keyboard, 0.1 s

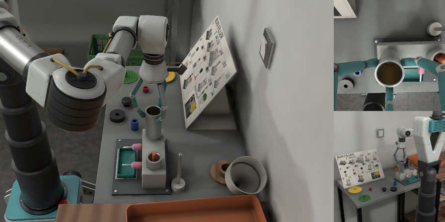R -17 771 900, 1 100 0, -49 1 -87, 46, tips 0 -29 199, 26 16 200, -25 15 199. Camera 897, 2 64 77, 100 -3 0

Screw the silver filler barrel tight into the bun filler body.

> e11 x15
